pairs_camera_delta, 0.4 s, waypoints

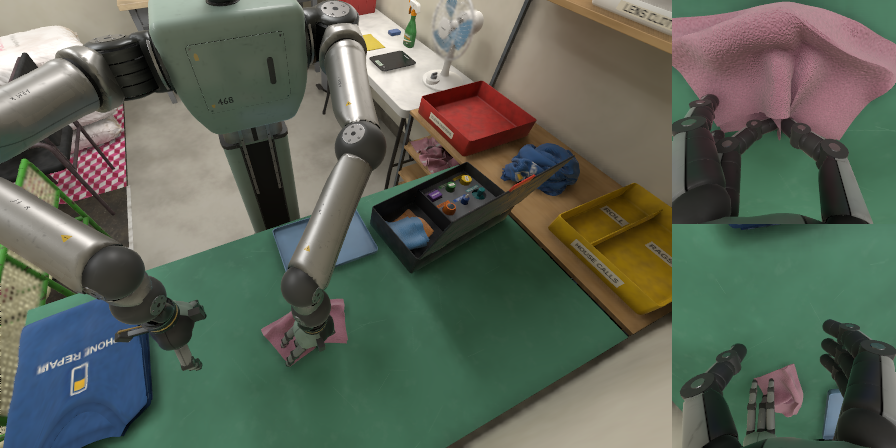R -314 257 670, -1 59 81, -36 -76 55, 88, tips 0 -54 145, 23 51 147, 0 52 147, -23 52 147. L -51 298 774, -1 59 81, 92 -31 24, 1, tips 0 5 143, 23 -79 145, 0 -14 145, -23 -80 144. Base. Camera 820, 0 -59 -81

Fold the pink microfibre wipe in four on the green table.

R: position x=+0 y=+0 z=+0 rotation rx=+0.1 ry=+0.0 rz=+0.0 thumb thumb_x=+0 thumb_y=+0 thumb_z=+0 index index_x=+0 index_y=+0 index_z=+0 middle middle_x=+0 middle_y=+0 middle_z=+0 ring ring_x=+0 ring_y=+0 ring_z=+0 | L: position x=+0 y=-6 z=-12 grip=-1 thumb thumb_x=+0 thumb_y=-4 thumb_z=-2 index index_x=+0 index_y=+1 index_z=+0 middle middle_x=+0 middle_y=+8 middle_z=-3 ring ring_x=+0 ring_y=+3 ring_z=+1 | base forward=+0 left=+0 turn_left=+0.0
